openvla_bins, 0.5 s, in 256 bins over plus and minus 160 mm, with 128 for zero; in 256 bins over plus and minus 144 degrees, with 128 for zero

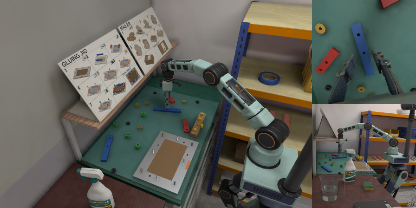R 80 -11 1509, 3 79 61, -17 61 -77, 48. Base. Camera 1010, -3 -79 -62

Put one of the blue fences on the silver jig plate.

126 131 133 128 128 128 88 128 128 128
